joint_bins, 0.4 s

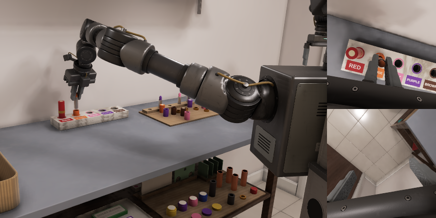R joints 141 16 -141 68 -84 55 122, 572 -311 263, 0 0 -100, 0 100 0, 110. L joints 128 60 -132 55 -71 9 -63, 564 725 109, 34 22 -91, 55 -84 0, 14. Torso joints 548. Base. Camera -761 623 460, 94 -18 -29, -17 -98 5

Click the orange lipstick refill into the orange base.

128 128 128 128 128 128 128 255 124 130 129 130 132 126 130 1 128 128 128 128
